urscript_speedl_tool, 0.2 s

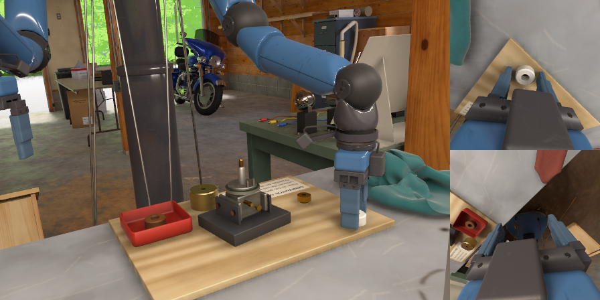R -397 153 646, 0 100 0, -99 0 11, 94. L 209 305 645, 0 100 0, -49 0 -87, 54. Base. Camera 334, -2 26 97, 100 6 0

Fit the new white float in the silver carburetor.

speedl(in_tool([0.000, 0.000, 0.000, 0.00, 0.00, 0.00]), a=5) # right
rq_move(0) # right
speedl(in_tool([0.003, 0.002, 0.002, 0.00, 0.00, 0.00]), a=5) # left
rq_move(165) # left
set_base([0.000, 0.000, 0.00])
